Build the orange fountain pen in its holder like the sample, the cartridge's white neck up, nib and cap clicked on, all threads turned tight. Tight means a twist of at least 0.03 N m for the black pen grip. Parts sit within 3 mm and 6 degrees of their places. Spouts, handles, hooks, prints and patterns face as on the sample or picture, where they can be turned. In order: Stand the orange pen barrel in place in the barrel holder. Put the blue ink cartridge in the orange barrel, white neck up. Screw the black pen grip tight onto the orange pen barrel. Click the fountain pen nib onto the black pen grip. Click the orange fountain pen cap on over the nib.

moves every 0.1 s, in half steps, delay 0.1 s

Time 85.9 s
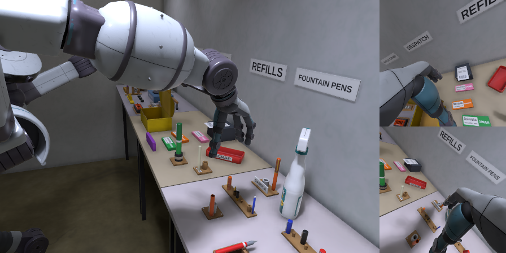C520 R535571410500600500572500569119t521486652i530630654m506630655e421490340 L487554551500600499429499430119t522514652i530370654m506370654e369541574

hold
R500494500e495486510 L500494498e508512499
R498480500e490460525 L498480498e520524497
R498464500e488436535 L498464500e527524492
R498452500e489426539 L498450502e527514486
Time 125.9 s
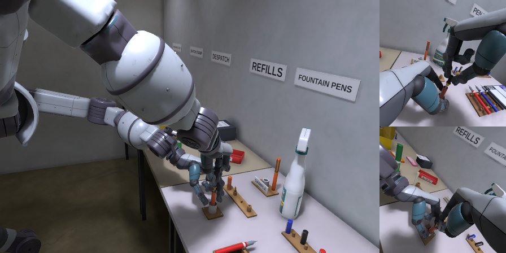C520 R527602412504600505564493576000t522544653i525569655m509556579e438474346 L526620414526564428406500466014t521466653i523418655m508446593e404586525

R500510500 L502500504t500499500i500501500m500500501
R500512502 L502500504t500497499i500503499m500500499
R500512502 L502500504t501487496i502513496m500500497
R500512500 Lt500500501i500499501m500500501
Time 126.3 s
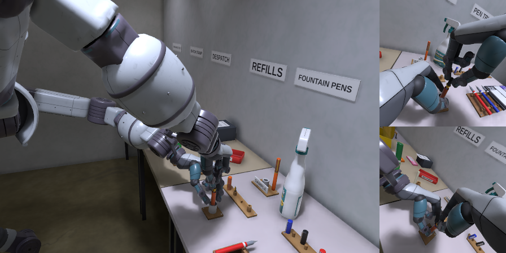C520 R527604412504600505564493576000t522544653i525569655m509556579e440475345 L526621415526564428406500466007t521461652i524423654m508446592e403586525

R500510500 Lt501495499i501505499m500500499
R500510500 Lt501489497i502512496m500500496
R500508500 Lt500504501i499496501m500500501
R500500500 L500500500t500507502i499493502
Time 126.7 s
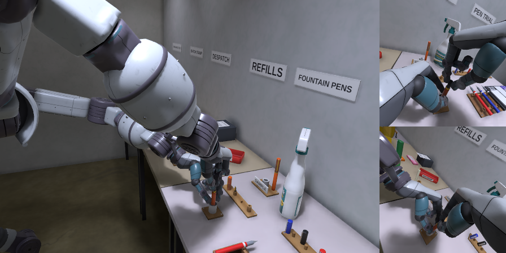C520 R527606412504600505564493576000t522544653i525569654m509556579e440476345 L526621415526564428406500466000t522456651i524428653m509446589e403586525

Lt500508502i499492502m500500503
Lt500503501i500497501m500500501
hold
Lt500499500i500501500
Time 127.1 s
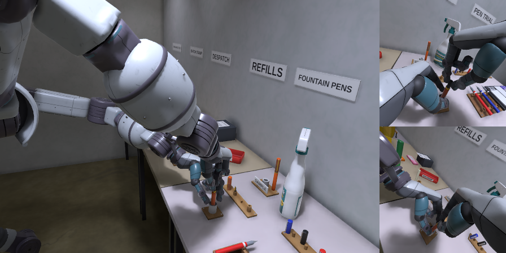C520 R527606412504600505564493576000t522544653i525569655m509556579e440476345 L526620415526564428406500466010t522463654i524421656m509446593e403586525

hold
Rt501508498i501493498 Lt500497500i500504500
Rt500503499i500498499 Lt500494500i501507500
Rt500499500i500501500 Li501507500
Lt500495500i501508500
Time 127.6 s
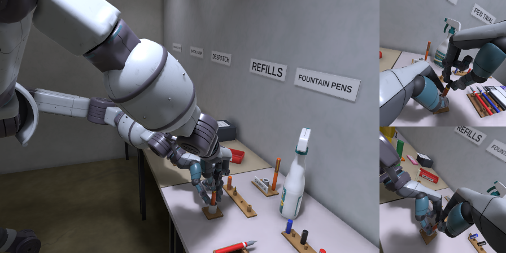C520 R527606412504600505564493576000t521543653i524570655m509556579e440476345 L526620415526564428406500466002t522458654i524426656m509446593e403586525

Rt500499500 Li500503499
Rt500499500i500501500 Lt500493498i501509497m500500499
Rt500497500i499503500 Lt501485495i502516494m500501496
Ri499503500 Lt502479492i504521491
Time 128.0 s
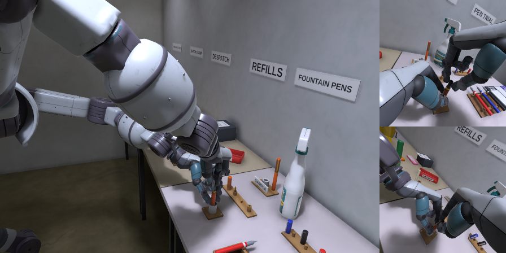C520 R527606412504600505564493576002t521541653i524571655m509556579e440476345 L526621415526564428406500466000t521457653i524428655m509446592e403586525

Ri500502500 Lt502480493i504521492m500500496
Ri500503500m500501504 Lt503480493i504521492m500500496
Rt501501500m500498508 Lm500500496
Rt500501500 Lm500500496
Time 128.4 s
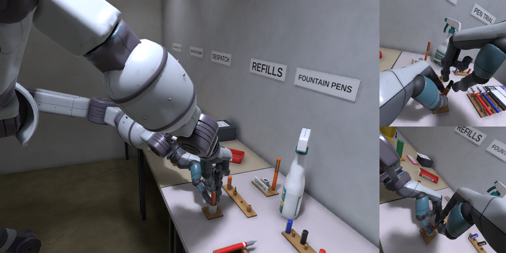C520 R527606412504600505564493576006t521539653i524575655m509556583e440476345 L526621415526564428406500466000t521456653i526429655m509446586e403586525

Rt500501500
Lm500500496
hold
R500506498 Lm500499497
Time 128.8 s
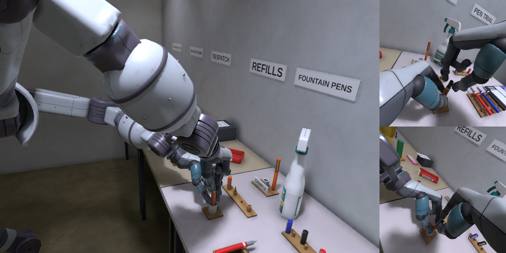C520 R527606412504600505564493576004t521540653i524576655m509554587e440476345 L526621415526564428406500466000t521456653i526429655m509446582e403586525

R496514496
R488512503
R479504511m500500503 Lm500499498
R478500503
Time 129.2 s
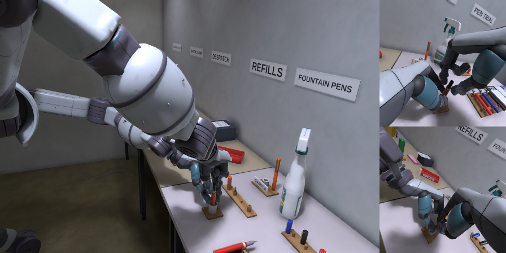C520 R525608413504600505564493576004t521540653i524576655m509554587e440477343 L526621415526564428406500466000t521456653i526429655m509445580e403586525

R479500489
R493500480m499500503
R509500481m499500503
R517502489i499501500
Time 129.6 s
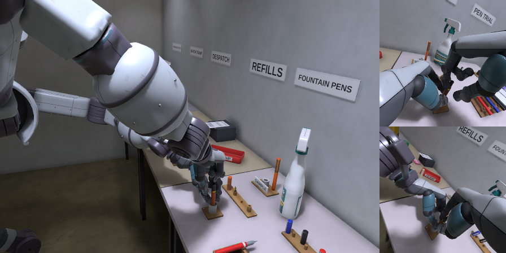C520 R523608410504600505564493576005t521540653i524577655m508554592e438477341 L526620415526564428406500466000t521455653i526428655m509444578e404586525

R518502495
R515500489i499499500
R509502481
R511500481i500495499 Lt504480493
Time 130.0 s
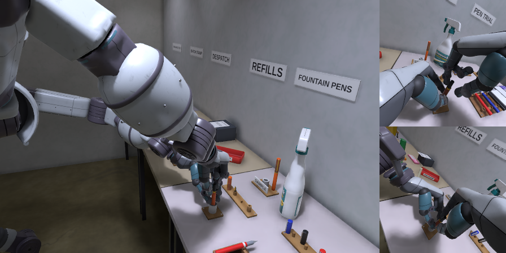C520 R526608408504600505564493577007t521540653i523581656m508554592e439478341 L526620415526564428406500466000t522456653i526429655m509444578e404586525

R517502487i501493498
R527502514i501493498
R532500538i500497499
R518500537i500501500
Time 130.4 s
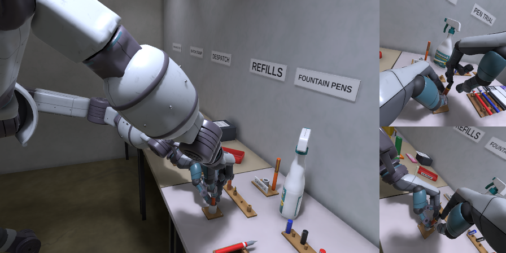C520 R531608410504600505564493576003t521540653i524574654m508554592e443479345 L526620415526564428406500466000t522456653i526429655m509444578e403586525

R496500524i500502501
R483498509
R480498503t502500500
R485500509
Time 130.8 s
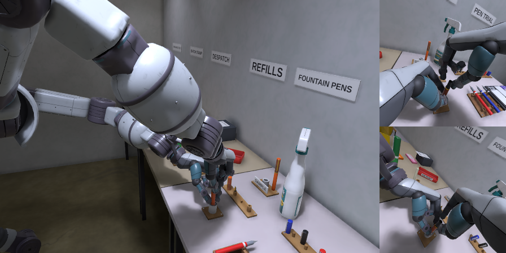C520 R529608413504600505564494576006t518539653i524576655m508554592e443478346 L526621415526564428406500466000t521456653i526429655m509444578e403586525

R491500519t504501500
R487500519t504503500
R481500513t504506499
R473500488t503507499i499502500
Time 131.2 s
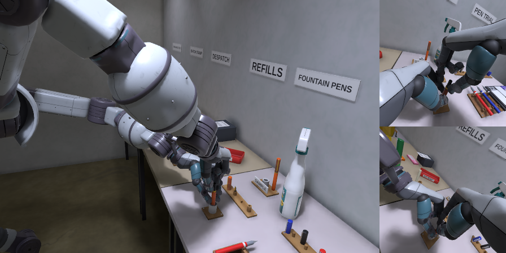C520 R526608416504600505564494576005t522538654i524575655m508554592e442477346 L526621415526564428406500466000t522456653i526429655m509444578e403586525

R470500462t501503499 Lt505480493
R485500461t499500500
R506500474
R517502489t498499500
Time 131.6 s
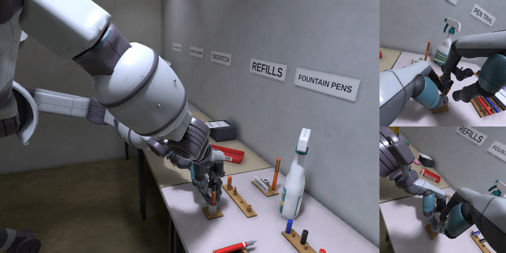C520 R523607410504600506564493577004t522541653i523577655m508554592e438477341 L526620415526564428406500466000t522455653i526428656m509444578e403586525

R520502495t499499500i500499500
R517502489
R511502481
R511502481i500496499
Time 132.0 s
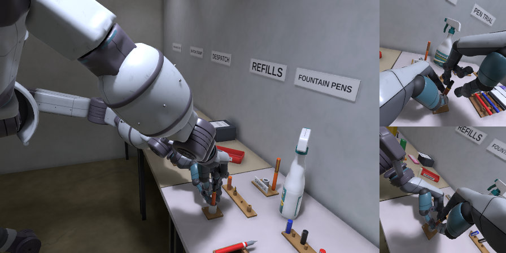C520 R526607408504600505564493577007t521540653i523581656m508554592e439478341 L526620415526564428406500466000t523456653i526428656m509444578e404586525

R517502487i501493499
R527502514i501493498
R532500536
R518500537i500501500
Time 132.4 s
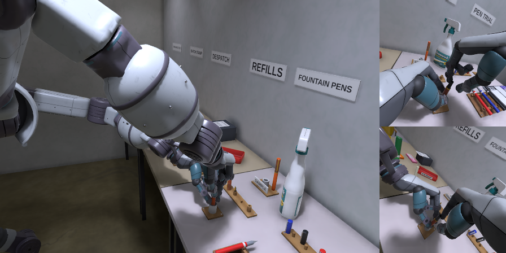C520 R531608410504600505564493576003t521540653i524574654m508554592e443478345 L526620415526564428406500466000t522455653i526428656m509444578e403586525

R496500524
R483498509
R480498503
R485500509t503501500
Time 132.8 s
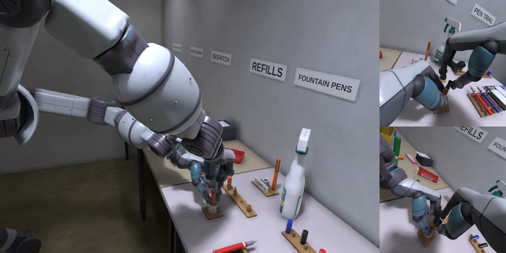C520 R529608413504600505564494576006t519538653i524576655m508554592e443478346 L526621415526564428406500466000t522455653i526428656m509444578e403586525

R491500517t504502500
R489500519t504503500
R481500513t504505500
R473500488t502506499
